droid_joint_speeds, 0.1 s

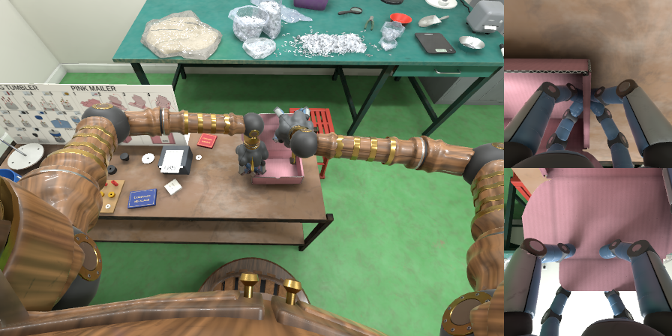R joints 41 71 -112 120 7 -74 44, 728 -49 205, 81 12 -57, 30 76 58, 68, tips 0 -42 179, 39 1 177, -3 45 179, -45 1 179. L joints 35 68 -109 100 64 -76 36, 599 81 26, 0 0 -100, -81 58 0, 9, tips 0 14 172, 14 -4 172, 4 -15 171, -10 4 170. Torso joints 269. Base. Camera 102 9 858, 51 7 -85, 14 -99 0

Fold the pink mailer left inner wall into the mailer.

[-0.17, 0.06, 0.11, -0.44, 0.38, 0.32, -0.13, 0.67, 0.000, 0.000, 0.000, 0.000, 0.000, 0.000, 0.011, 0.000, 0.006, 0.000, 0.000, 0.000, 0.00, 0.01, 0.01, 0.01, 0.01, -0.01, 0.00, 1.00, 0.000, 0.000, 0.000, 0.000, 0.000, 0.000, 0.000, 0.000, 0.000, 0.000, 0.000, 0.000, -0.011, 0.000, 0.000, 0.00]
